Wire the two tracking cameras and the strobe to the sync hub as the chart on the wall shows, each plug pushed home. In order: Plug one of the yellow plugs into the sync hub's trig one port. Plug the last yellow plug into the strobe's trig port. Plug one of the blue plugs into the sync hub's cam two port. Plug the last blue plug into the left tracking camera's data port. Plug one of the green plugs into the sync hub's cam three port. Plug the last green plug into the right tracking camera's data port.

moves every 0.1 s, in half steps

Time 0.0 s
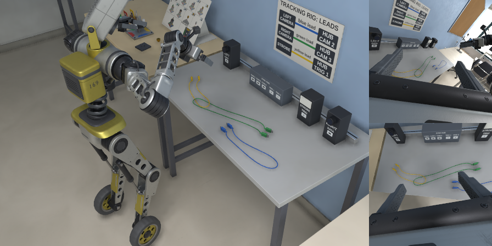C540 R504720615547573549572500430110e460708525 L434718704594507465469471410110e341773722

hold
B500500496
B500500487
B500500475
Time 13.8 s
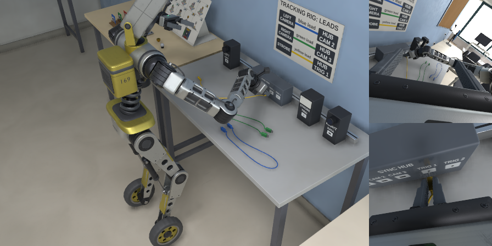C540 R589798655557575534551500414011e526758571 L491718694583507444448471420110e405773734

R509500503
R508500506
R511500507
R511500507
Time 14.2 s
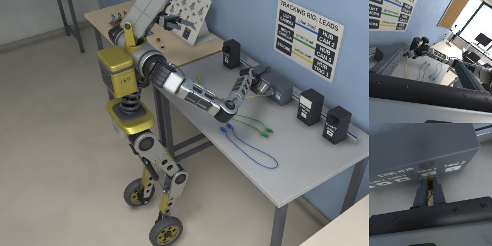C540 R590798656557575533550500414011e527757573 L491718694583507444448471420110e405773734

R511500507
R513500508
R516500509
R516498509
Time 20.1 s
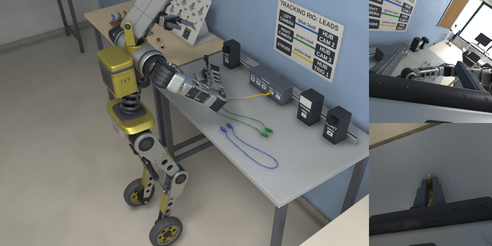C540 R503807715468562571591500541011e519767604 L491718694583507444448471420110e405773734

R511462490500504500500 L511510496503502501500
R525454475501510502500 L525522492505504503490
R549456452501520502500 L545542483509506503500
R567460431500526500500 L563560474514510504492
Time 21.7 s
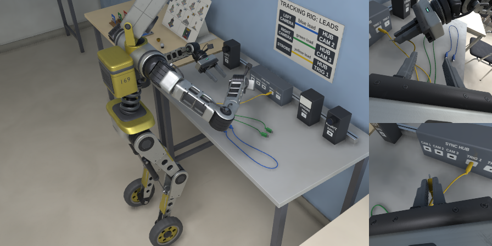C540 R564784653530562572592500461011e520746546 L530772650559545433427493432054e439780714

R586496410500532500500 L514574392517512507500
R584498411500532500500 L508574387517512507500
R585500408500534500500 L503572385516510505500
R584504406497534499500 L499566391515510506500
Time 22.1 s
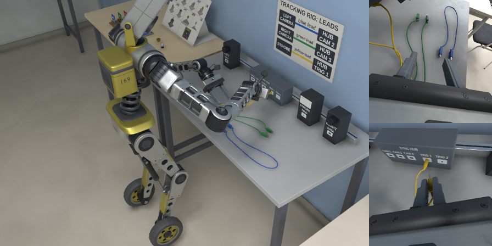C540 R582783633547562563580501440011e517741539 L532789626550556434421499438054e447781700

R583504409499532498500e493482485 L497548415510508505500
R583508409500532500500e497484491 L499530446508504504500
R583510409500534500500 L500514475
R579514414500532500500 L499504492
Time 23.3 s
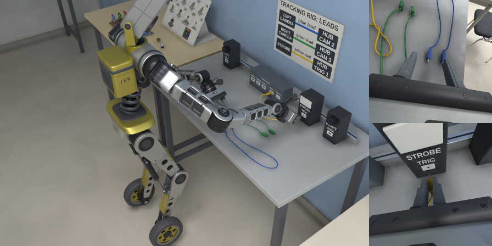C540 R615797604568562539551500414011e519746544 L531796612546561436419500441054e451780691

hold
R500500500
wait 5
R503500501
R506500504
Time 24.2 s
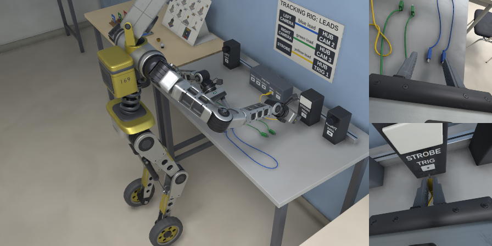C540 R615797604568562539551500414011e519746544 L531796612546561436419500441054e451780691

R508500506
R508500506
R508498506
R508498506
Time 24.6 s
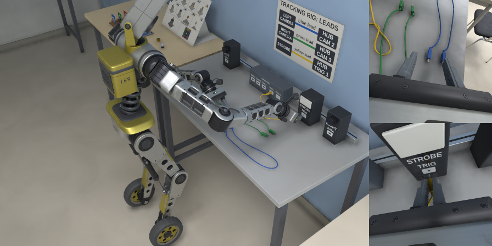C540 R617797605568562539551500414011e520746546 L531796612546561436419500441054e451780691

R508500506
R508500506
R508500506
R509500503
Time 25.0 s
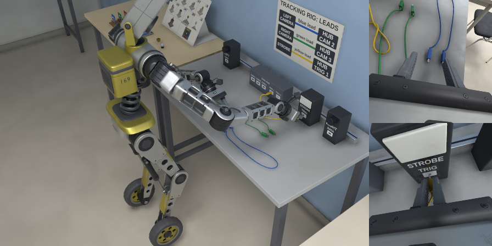C540 R619797606568562539550500414011e521747548 L531796612546561436419500441054e451780691

R510498505
R509498508
R511498507
R511498507
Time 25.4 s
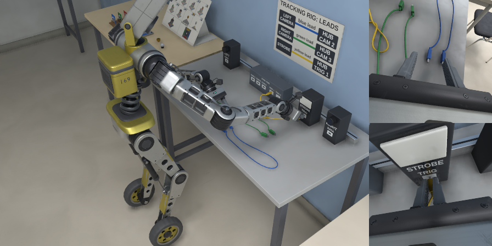C540 R620797607567563539550500414011e522748550 L531796612546561436419500441054e451780691

R511498509 L500500500500502500500
R514498510
R516498509 L503502501500500500500
R513498508
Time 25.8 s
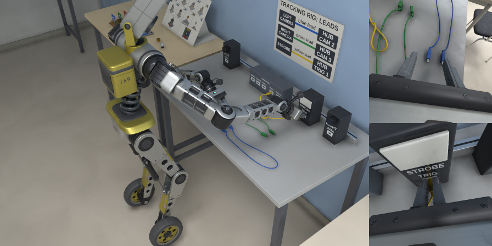C540 R621797607567563539551500414011e523748552 L531796612546561436418500442054e451780691

R508498506
R506498504
R503498503
R500498500
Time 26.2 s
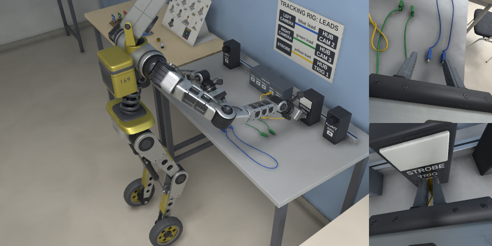C540 R621797607567563539550500414011e523748551 L531796612546561436419500442054e451780691

R498498501
R496498499
hold
hold
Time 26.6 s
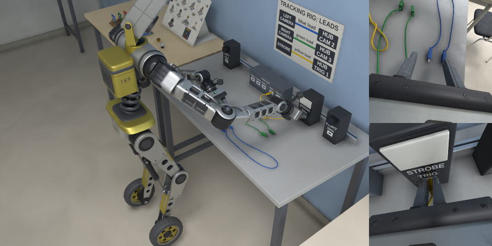C540 R621797607568562539550500414011e523748551 L531796612546561436419500442054e451780691

R498498501500500500500
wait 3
R500500500
hold
hold
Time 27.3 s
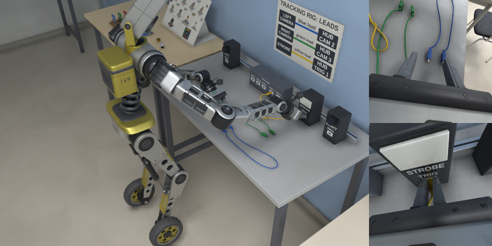C540 R621797607568562539550500414011e523748551 L531796612546561436419500442054e451780691

hold
R500500500500500500514 L504510494500500500485
R498498501500500500513 L508520487500500500470
R495498497 L511530482
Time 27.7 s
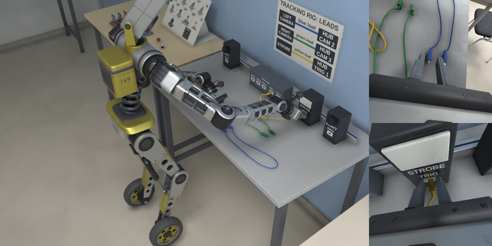C540 R621797608568562539550500414024e523748551 L532799610546561436419500442024e451780690

R492496494 L513534481
R486488490 L509532489
R478476486 L504526494500500500487
R468462481 L501518497
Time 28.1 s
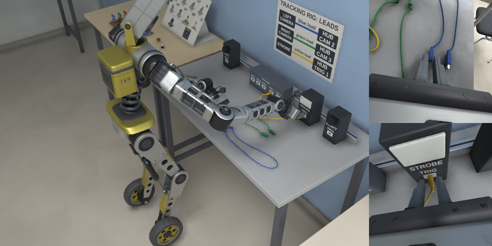C540 R617793605568562539550500413024e521746547 L534806608546561436419500442011e452780687

R463452479 L501510497500500500489
R468456481
R479468488
R490484495
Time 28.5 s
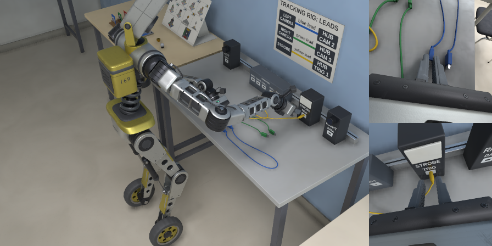C540 R611784602568562539550499413024e517739538 L534806608546561436419500442009e452780687

hold
hold
R500500500
R498500501501498502500
R486498509501494504500 L500494500
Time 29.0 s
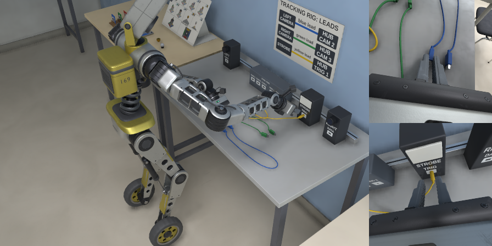C540 R611784602567563540551500414024e516739538 L534806608546561436419500442009e452780687

R468498519504486507505 L499482503
R439496539507476515500 L496460512501502496500
R415492556510466522500 L492446526505504490500
R400490565511460526500 L484436547509510482500
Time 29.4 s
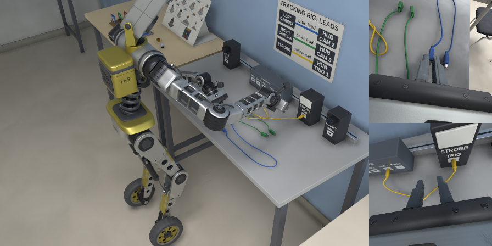C540 R596783611549567555566512426029e515736535 L533797612548561436417506444009e452779690

R394488567511456528500 L477434569513514475500
R390488569511454528500 L471438584514516468500
R388486569511454528505 L469442591516516465500
R388486569512456530500 L469452591516516465500e459488590
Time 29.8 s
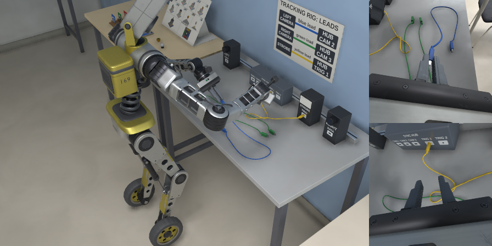C540 R572781626514568572582533453034e515735535 L526784630555555437416532455009e447778708

R388486567512456530500 L469460591516518465500e452484588
R390486567512454530500 L468470593518518465500
R389484565511454528500 L467476591518518465500
R390482562511456528500 L470486586516516465500
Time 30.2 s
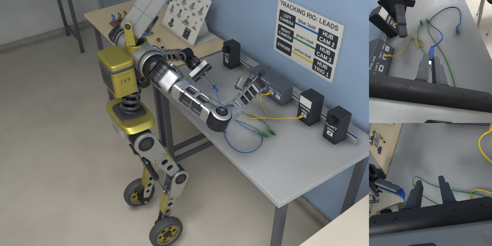C540 R548777640475561575583553485034e518742540 L520778650560548436424558472009e435773728

R390482560511456528503 L472494579513514470500
R396484556511458528500 L480498560509512478500
R407484550511462526496 L487498536506508485500
R430490536508472518500 L495502516
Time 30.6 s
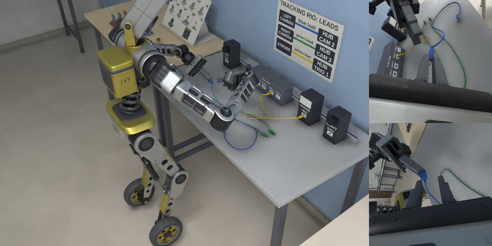C540 R527774652443547567571569513032e522750551 L515777661562543435432571481009e424767739

R455492524506482511500 L499502504502500499500
R478496510502490506500
hold
hold
hold
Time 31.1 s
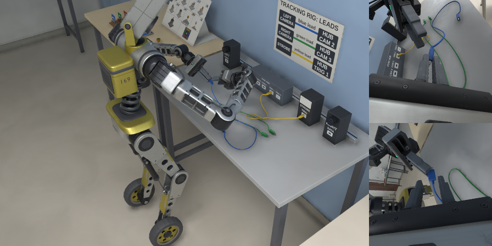C540 R523773654437544564568571519032e523753555 L516777662562544435432571482009e424766739

R495506504
R486512509
R475520515
R470526518500502500500
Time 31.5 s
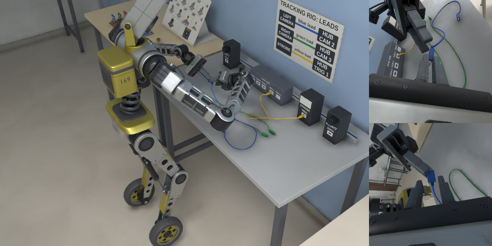C540 R519776656437544564568571518032e522754556 L516777662562544435432571482009e424766739

R474522517
R482514515500500500485
R491508510
hold
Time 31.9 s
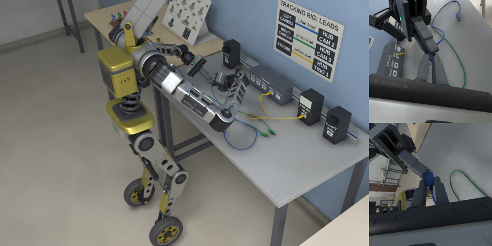C540 R516779659438544565568571518018e521756557 L515778662562544435431570482009e424766739

R496500501500500500497
R496500501500500500491
R496500501500500500491
R496500501500500500491 L502498499499500498500
hold
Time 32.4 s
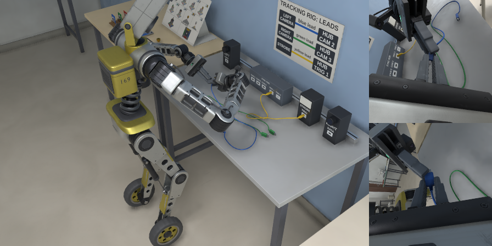C540 R516779659438544565569570517017e521756557 L515778662562544435431571482009e424766739

hold
L502500499499500498515
L502500499499500498504
hold
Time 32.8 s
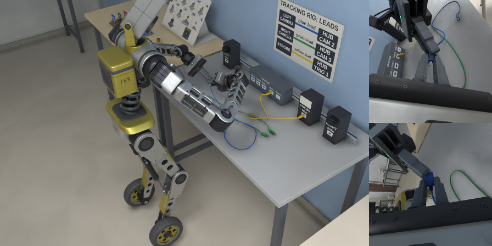C540 R515779659438544565569571518017e521756557 L515778662562543435432571482013e424766739

hold
L500498500500500500511
L499498503
L494494506
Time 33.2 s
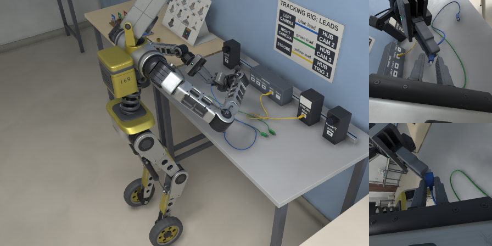C540 R515779659438544565569571518017e521756557 L515777662562543435432571482024e423766739

L481486519
R501500502 L470480536499496503504
R508500504499504498500 L468478555494488506500
R515500506498510494500 L474482568489478512507
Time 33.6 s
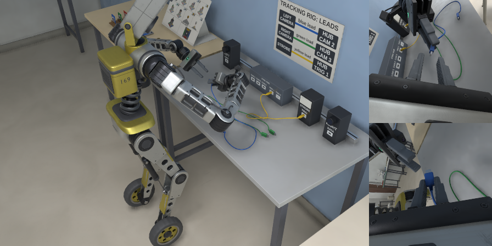C540 R516779659440545566570570516017e521756557 L509773672565543438431568475035e416762744

R534500512493524485500 L491494575483466518500
R553502520490536476500 L505504577477456525507
R565506524488544470500 L514510580474452528500
R572508524487548468500 L515512582474450528507
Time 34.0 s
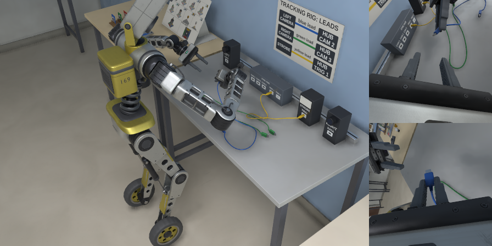C540 R528780664469559574582556490017e523752554 L511774688575547453433548443049e406760746

R575508523489550468500 L514514580475448527500
R577510521489550468500 L514514580476448529505
R576512519487552468500 L512512580474450528500
R574514519487552467500 L512512578474450528500
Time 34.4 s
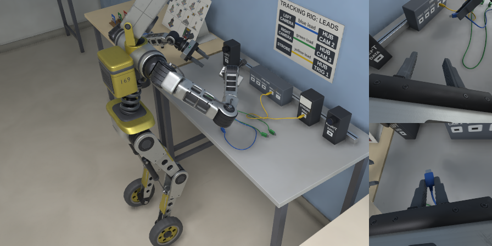C540 R545782668513568572582534454017e525750556 L513777706578556472454521414054e404761745

R574516519487550467500 L511514576475450527500
R577520516487552467500 L509512571477454525500
R577524514487552468500 L505508553483466518500
R568526515488548470500e503528571 L503506533489478512500
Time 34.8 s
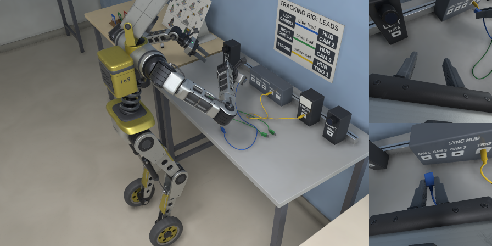C540 R561787672552566554564511424017e525758569 L515779719574566486480501402054e407762745

R548528511490534478500e525478555 L503504516496488506500
R530526509494520487500e547426539
R525528504495514491500e551404540
R526532502498512494500e539414542
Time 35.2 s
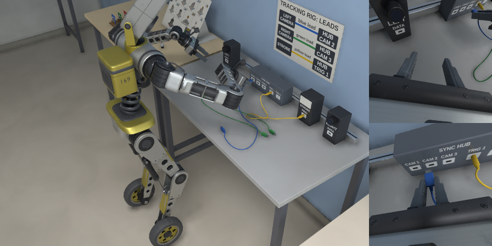C540 R567792674566562543554501416017e533746579 L515779720573567487483500401054e407762744

R525540504499508498500e523442543
R521538506e512466534
R513526506498500501500e505484521
R505512503e502492512
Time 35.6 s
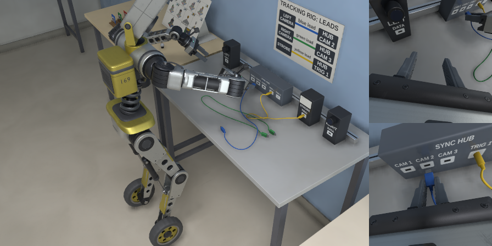C540 R572799675568561540551500414017e537737586 L515779720573567487483500401054e407762745

hold
R502500499
hold
R500500500
R500500500
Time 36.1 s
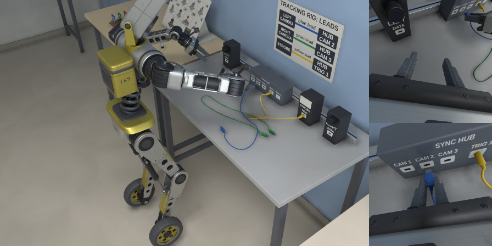C540 R572799675568562540551500414017e537737587 L515779720573567487483500401054e407762744

R503500503
R506500504
R506500506
R508500506
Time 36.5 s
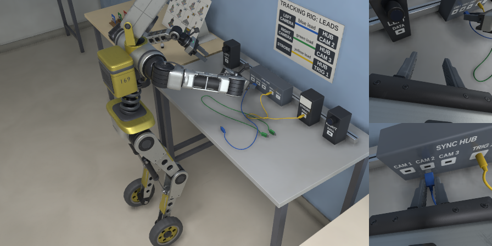C540 R573799676568562540551500414017e537737588 L515779720573567487483500401054e407762744

R510500505
R509498508
R509498508
R508500506
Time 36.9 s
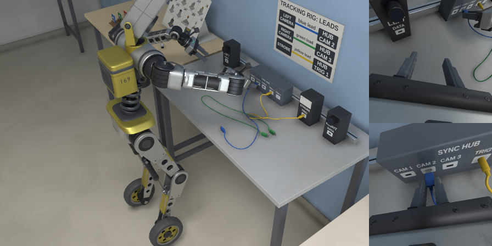C540 R575799678568562540551500414017e537737589 L515779720573567487483500401054e407762744

R510500505
R512500504
R515500506
R515500508
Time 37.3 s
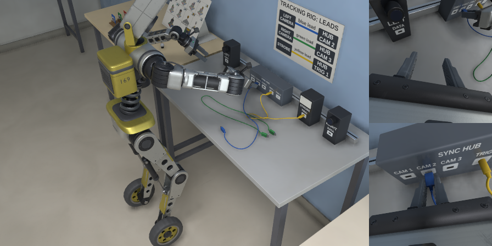C540 R576799678568562540551500414017e537737590 L515779720573567487483500401054e407762744

R518500509
R515500508
R510500505
R508500504
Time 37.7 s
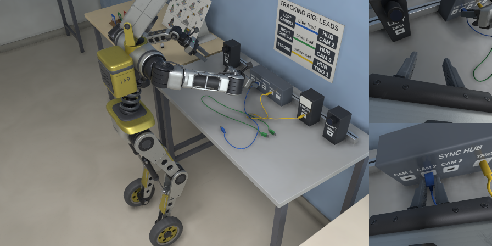C540 R577799678568562540551500414017e537737590 L515779720573567487483500401054e407762744

R504500501 L501500502
R502500499
R499500498 L500500500
R497500499
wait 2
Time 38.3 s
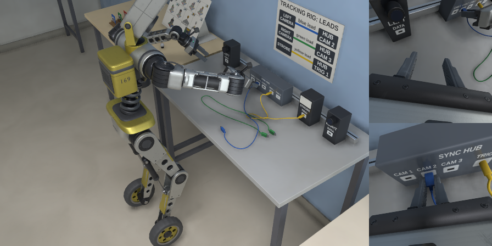C540 R577799678568562540551500414017e537737590 L515779720573567487483500401054e407762745

R497500499500500500508
hold
R497498497500500500515
R494496496500500500513
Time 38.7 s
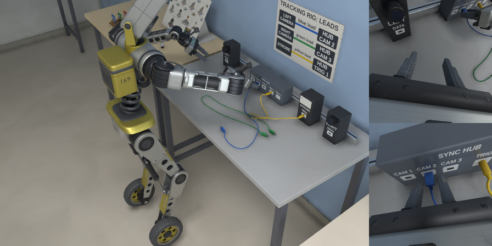C540 R576799678568562540551500414032e537737590 L515779720573567487483500401054e407762745

R490492495
R484482489
R473468484e506480479
R466456480e506472475
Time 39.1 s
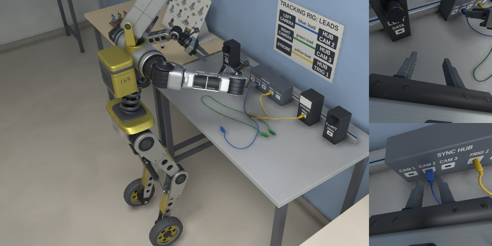C540 R573795676568561540551500414031e537735587 L515779720573567487483500401054e407762745

R466454480
R473462484
R484478491
R494492496
